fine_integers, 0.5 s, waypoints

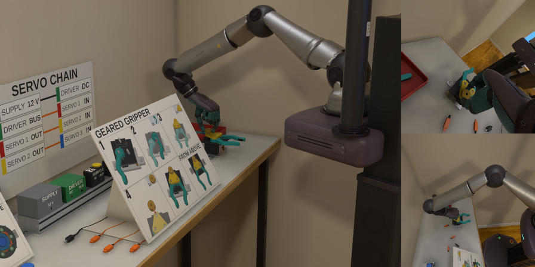R 586 33 86, -1 0 -100, -80 -61 1, 9, tips 16 30 124, 15 63 125, 6 45 63, -11 43 56, -22 42 51. Base. Camera -795 1275 650, 72 -63 -30, -66 -75 -1
58639,3314,8554,28101,-13938,-105,909,1622,2982,12380,1517,6327,12526,646,4454,6301,-1050,4299,5581,-2206,4168,5097,0,0,0

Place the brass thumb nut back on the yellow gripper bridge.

58670,3295,8477,31375,-598,-100,2100,1569,2205,12398,1505,7053,12548,646,4504,6751,-1050,4149,5981,-2106,3918,5347,-4,13,-1
